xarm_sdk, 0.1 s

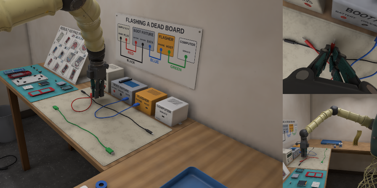R 882 -112 844, 1 0 -100, -18 -98 -1, 10. Camera 73 -952 1371, 74 53 -41, 59 -80 4
arm.set_servo_cartesian([881.9, -111.7, 844.2, -179.7, -0.3, -10.6])
arm.set_gripper_position(72)

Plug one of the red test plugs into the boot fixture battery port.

arm.set_servo_cartesian([883.5, -112.4, 843.6, -179.7, -0.4, -10.7])
arm.set_gripper_position(0)
